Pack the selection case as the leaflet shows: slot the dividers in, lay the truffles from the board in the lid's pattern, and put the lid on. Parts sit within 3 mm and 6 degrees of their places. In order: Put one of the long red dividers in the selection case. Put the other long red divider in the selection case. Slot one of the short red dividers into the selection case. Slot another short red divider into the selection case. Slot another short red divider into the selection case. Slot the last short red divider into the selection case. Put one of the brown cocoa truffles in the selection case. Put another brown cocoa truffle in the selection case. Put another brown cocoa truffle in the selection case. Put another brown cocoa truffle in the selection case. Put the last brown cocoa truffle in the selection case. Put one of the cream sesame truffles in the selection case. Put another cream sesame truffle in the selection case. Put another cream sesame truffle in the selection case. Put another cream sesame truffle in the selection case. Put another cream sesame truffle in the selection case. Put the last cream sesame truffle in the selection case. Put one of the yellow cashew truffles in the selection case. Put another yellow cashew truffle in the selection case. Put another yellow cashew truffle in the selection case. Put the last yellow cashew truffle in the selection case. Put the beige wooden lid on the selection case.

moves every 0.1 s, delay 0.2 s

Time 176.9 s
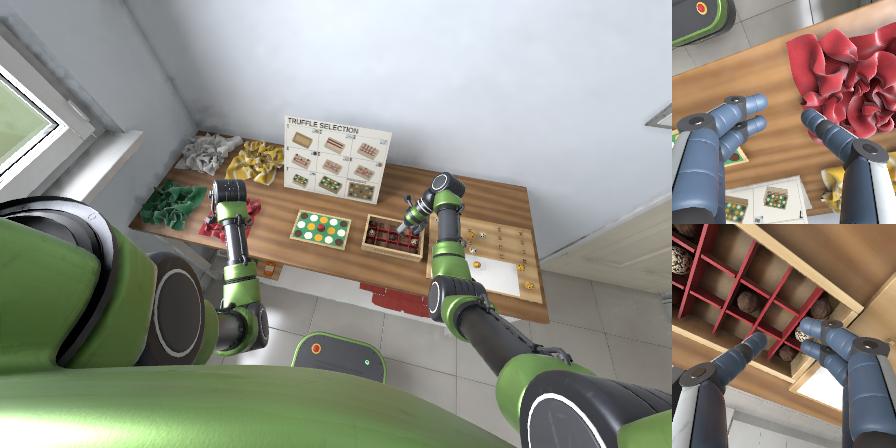C561 R573703355502600501593498537031t500475645i512523647m488523647e569639277 L417689359500600500419500559032t500525645i512476646m488476647e449653265

R566500486500522500500
R565500486500523500500
R565499486500523500500
R565499486500523501500
R565500487500522500500
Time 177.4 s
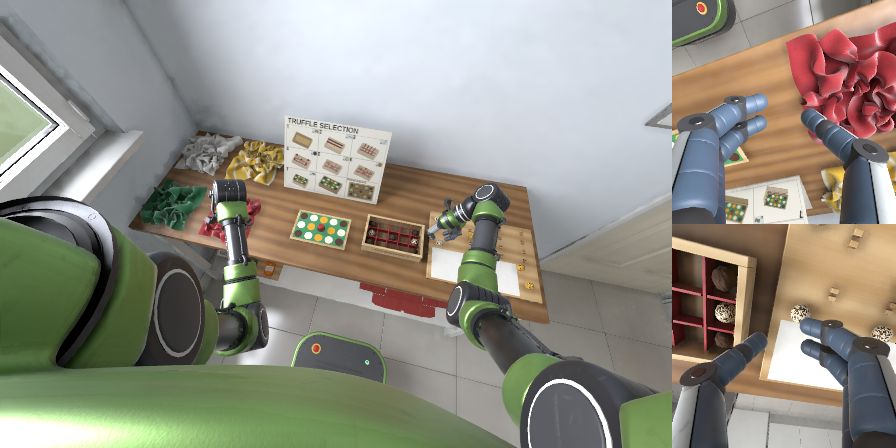C561 R600703350501600500600499505031t500475645i512523647m488523647e580640273 L417689359500600500419500559032t500525645i512476646m488476647e449653266

R562502487500521500500
R556507488500519500500
R541512491501515500500
R524516494
R510512497500504499500
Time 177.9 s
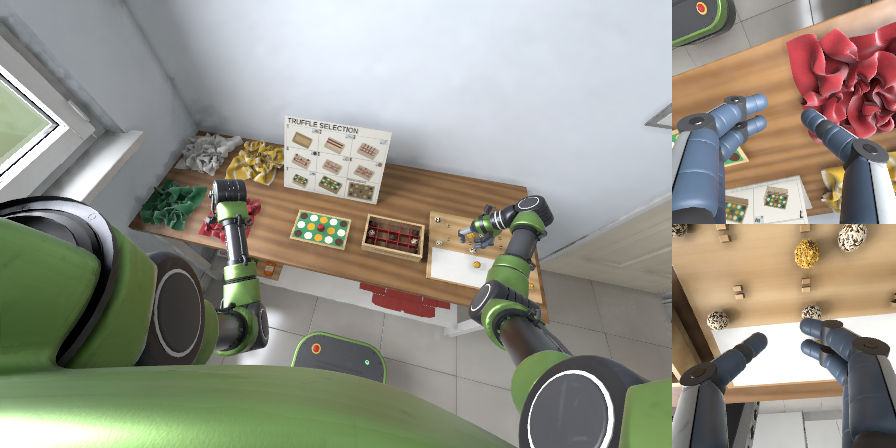C561 R627704345500600500596500473031t500475645i512523647m488523647e592636272 L417689359500600500419500559032t500525645i512476646m488476647e449653266

R503506498
hold
hold
hold
R500508499
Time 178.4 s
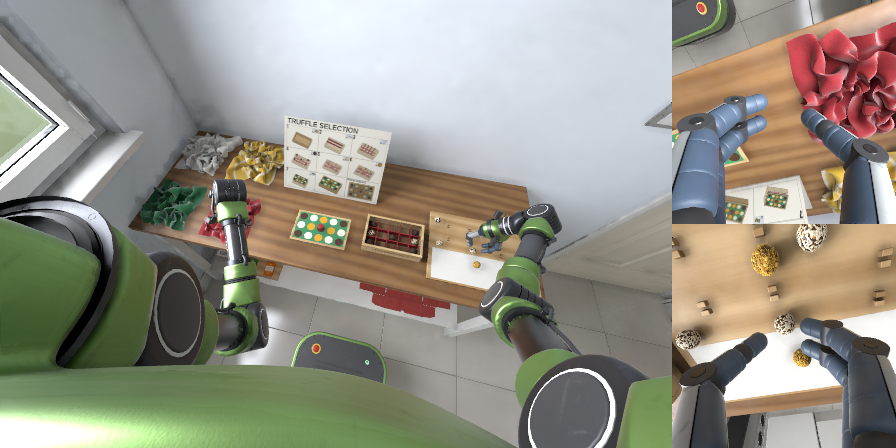C561 R633708343500600500594500466031t500475645i512523647m488523647e595634272 L417689359500600500419500559032t500525645i512476646m488476647e449653266

R500516499
R500521499
R499521499
R499515499501500500500
hold
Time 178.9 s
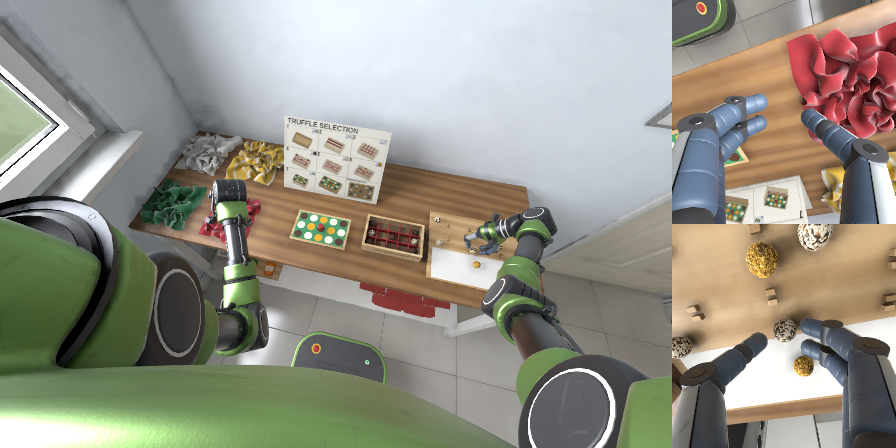C561 R633714343500600500594500466031t500475645i512523647m488523647e596633274 L417689359500600500419500559032t500525645i512476646m488476647e449653266

hold
Rt500504500i500496500m500495500
Rt500505500i500495500
Rt500505500i500495500m500495500
Rt500505500i500495500m500494500
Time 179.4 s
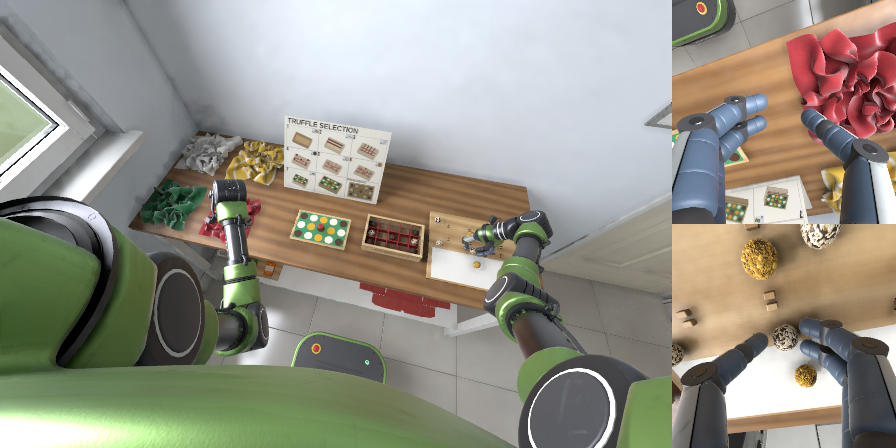C561 R633717343500600500594500466027t500477645i512522647m488521647e597632274 L417689359500600500419500559032t500525645i512476646m488476647e449653266

Rt500505500i500495500m500495500
Rt500502500i500495500m500498500
Rt500499500i500495500m500500499
Rt500503499i500499500m500496499
Rt500507497i500497498m500494498
Rt500509497
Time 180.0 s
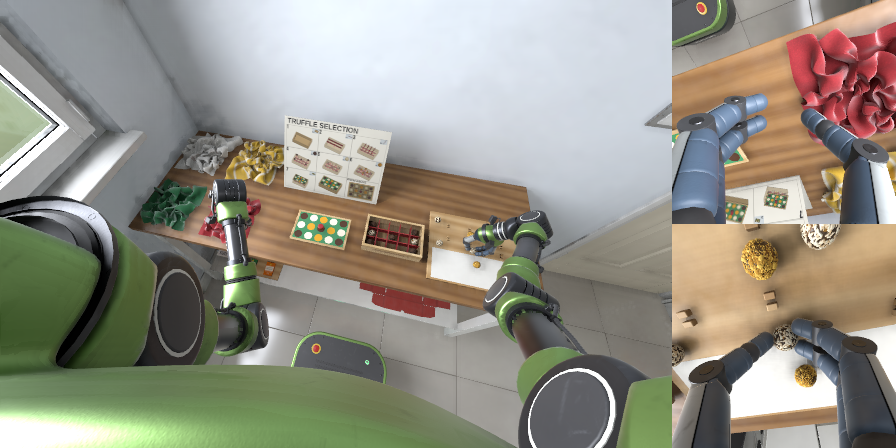C561 R633716343500600500594500466018t500481646i512515647m488517647e597632274 L417689359500600500419500559032t500525645i512476646m488476647e449653266

hold
Rt500506498i500496499m500494498
hold
Rt500506498m500493498
hold
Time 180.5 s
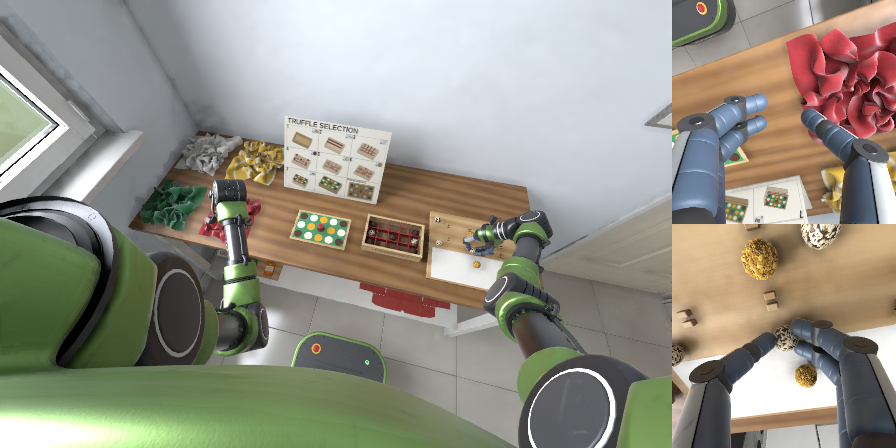C561 R633717343500600500594500466015t500484645i512515646m488516647e597632274 L417689359500600500419500559032t500525645i512476646m488476647e449653266

hold
R500491499i500495498
R499482499t500507498
R495469499
R488461499500499500500
R472465499500498500500m500492497
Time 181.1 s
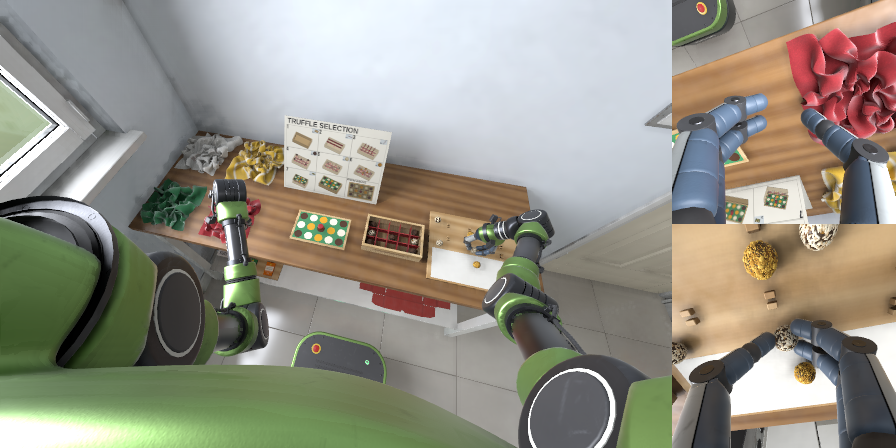C561 R633714343500600500594500466015t500484645i512514646m488516647e596633274 L417689359500600500419500559032t500525645i512476646m488476647e449653265

R455476499499496499500t500508497i500495498
R442488500499495499500
R437495500499495499500
R436499500500495500500
R435500500500495500500
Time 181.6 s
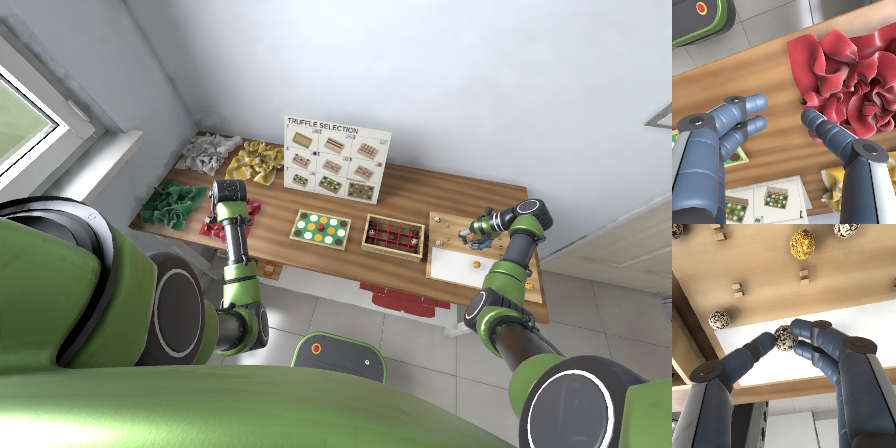C561 R621703344501600500595499469014t500484645i512514646m488516647e586640268 L417689359500600500419500559032t500525645i512476646m488476647e449653266

R435500500500495500500
R436499500500494499500
R436499500500494499500
R437499500500495500500
R439500499500495500500
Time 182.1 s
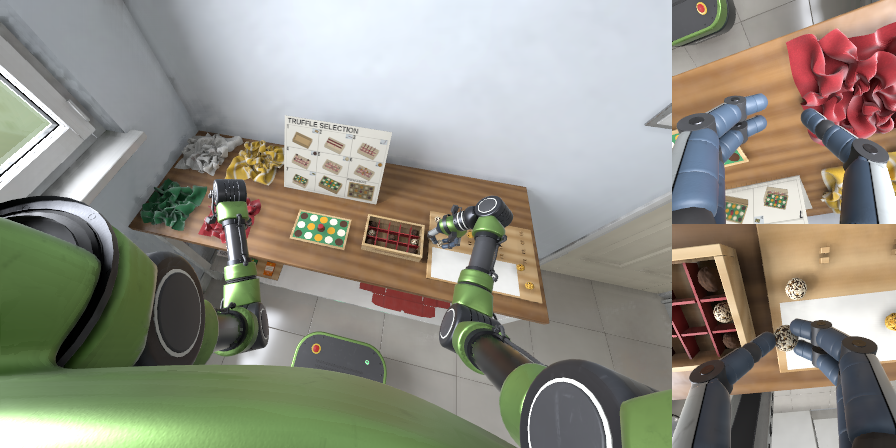C561 R594702344502600500597498476014t500484645i512514646m488516647e573646261 L417689359500600500419500559032t500525645i512476646m488476647e449653266

R444502499500495500500
R456506499
R470509500500498500500
R484508499
hold
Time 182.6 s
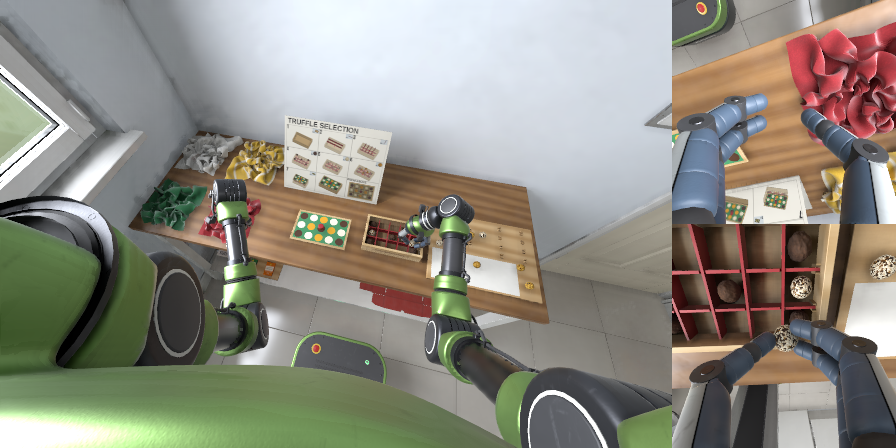C561 R570703345504600500599496484014t500484645i512514646m488516647e565648257 L417689359500600500419500559032t500525645i512476646m488476647e449653266

hold
hold
hold
R500506499
R500513500
R500517500
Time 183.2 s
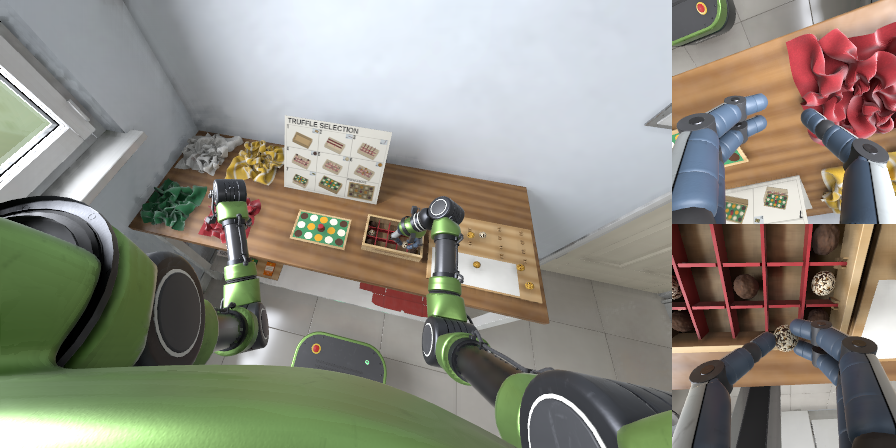C561 R565705345504600500599496484014t500484645i512514646m488516647e564649257 L417689359500600500419500559032t500525645i512476646m488476647e449653266

R501516500t500506498i500496499m500494498
R501511499t500502499i500499499m500498499
Rt500499500i500501500m500501500
Rt500498500i500502500m500502500
Rt500497500i500503500m500503500
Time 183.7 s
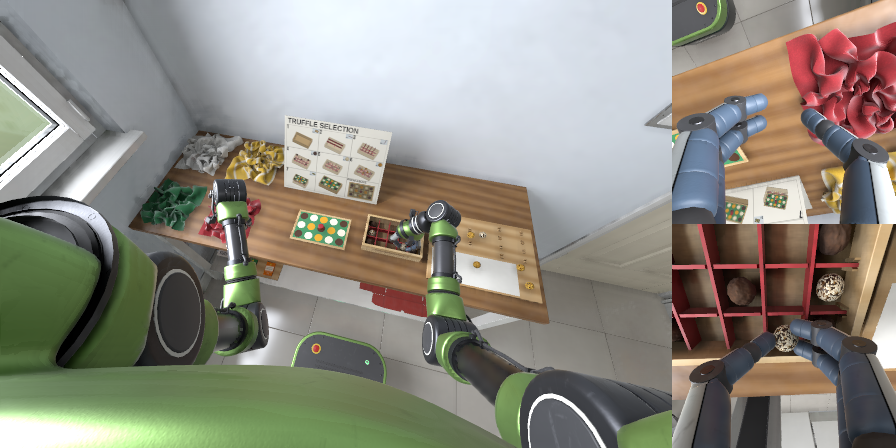C561 R565711345504600500599496484015t500484645i512514646m488516647e564649258 L417689359500600500419500559032t500525645i512476646m488476647e449653266

hold
Ri500503500
Rt500499500
hold
hold
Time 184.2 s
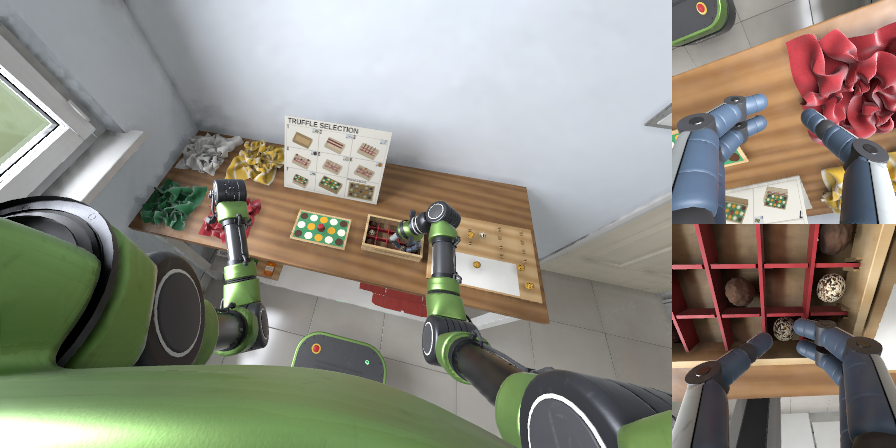C561 R566712345504600500599496484022t500480645i512518646m488519647e564649258 L417689359500600500419500559032t500525645i512476646m488476647e449653266

R500492499
R503484499t500496501i500504501m500504500
R513476501500503501500
R527473504500507501500t500497500i500504500
R542480507500512501500
R553489509500515501500
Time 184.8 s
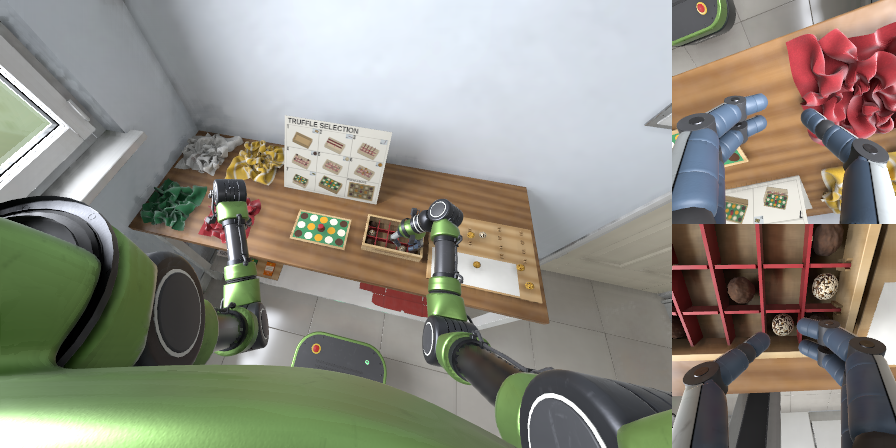C561 R567707345503600500599497483028t500477646i512521647m488522647e565649257 L417689359500600500419500559032t500525645i512476646m488476647e449653266

R560496510500517502500t500499500
R562499510501517502500
R559503510501517501500
R552507508501515500500
R537512505501511500500
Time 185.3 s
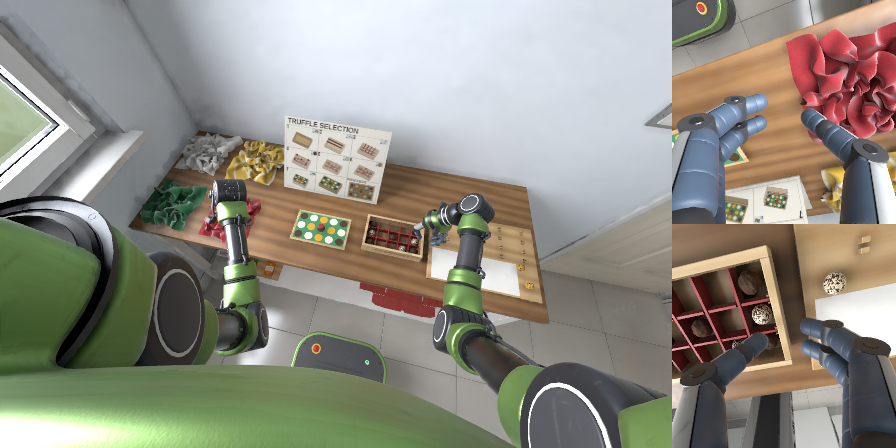C561 R588703349500600499593499464031t500476645i512524646m488524647e572646262 L417689359500600500419500559032t500525645i512476646m488476647e449653266

R522516503
R509513500
hold
R501501499
hold
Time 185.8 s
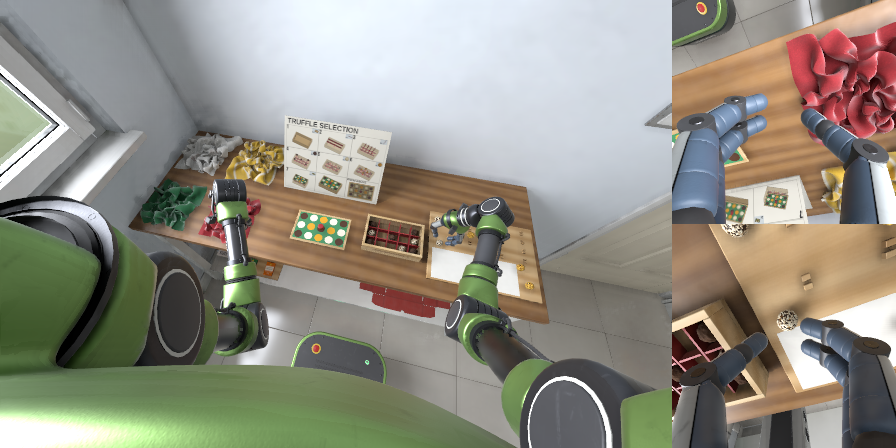C561 R602708351499600500587501450031t500475645i512524646m488524647e578643266 L417689359500600500419500559032t500525645i512476646m488476647e449653266

R500500499500501500500
hold
hold
hold
R500507499
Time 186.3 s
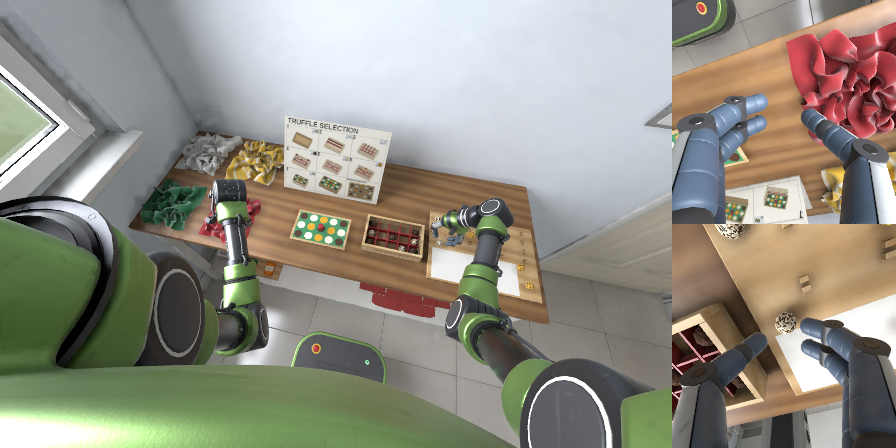C561 R603708351500600500586500450031t500475645i512524646m488524647e578643266 L417689359500600500419500559032t500525645i512476646m488476647e449653266

R500515500
R500520500
R500521499
R500515499
hold
hold
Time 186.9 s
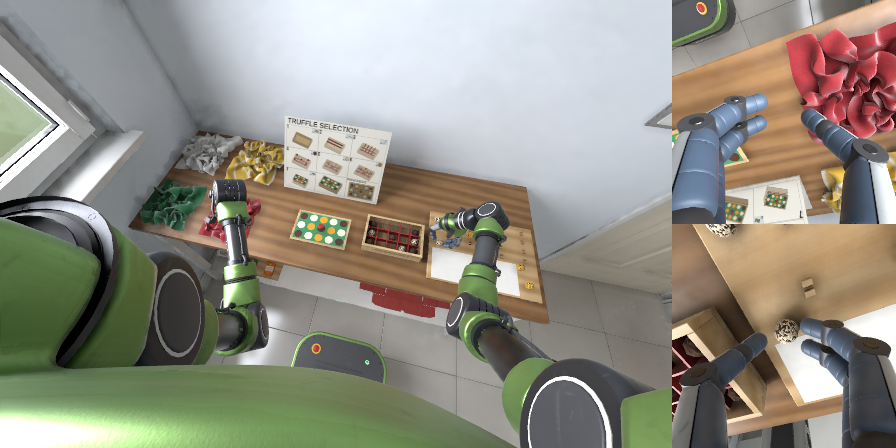C561 R603714352500600500586500450031t500475645i512524646m488524647e579643267 L417689359500600500419500559032t500525645i512476646m488476647e449653266

Rt500504500i500496500m500495500
Rt500505500m500494500
Rt500505500i500496500m500494500
Rt500505500i500496500m500494500
Rt500505500i500496500m500494500
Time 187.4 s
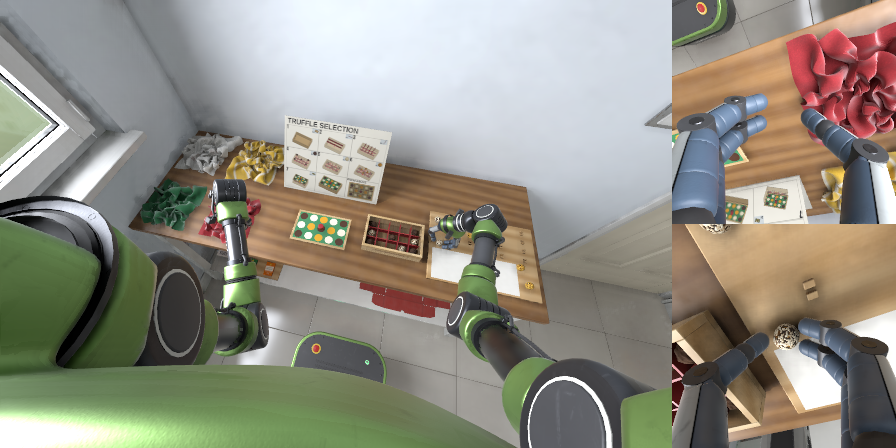C561 R603716352500600500586500450026t500478646i512521646m488520647e579642268 L417689359500600500419500559032t500525645i512476646m488476647e449653266

Rt500505500i500496500m500494500
Rt500500499i500496500m500499499
Rt500499499i500495500
Rt500503499i500499500m500496499
Rt500508498i500499499m500494498
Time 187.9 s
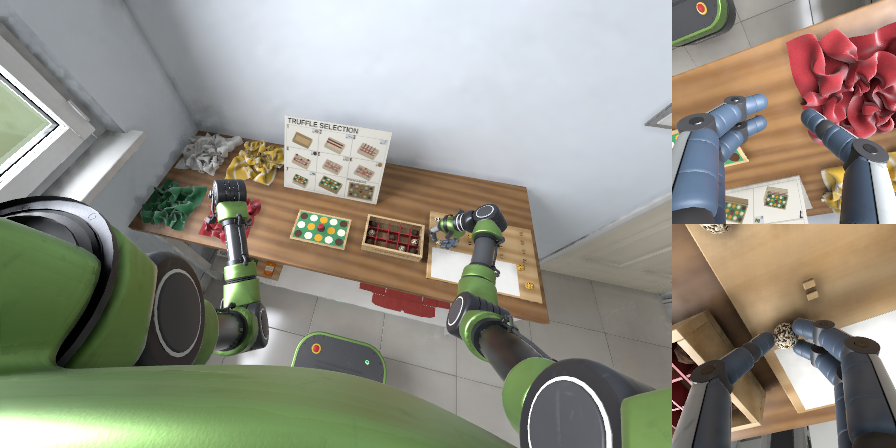C561 R603716352500600500586500450016t500482646i512516647m488515648e579642268 L417689359500600500419500559032t500525645i512476646m488476647e449653266

Rt500509498i500498499m500493499
Ri500497498m500493498
Ri500496498
hold
hold
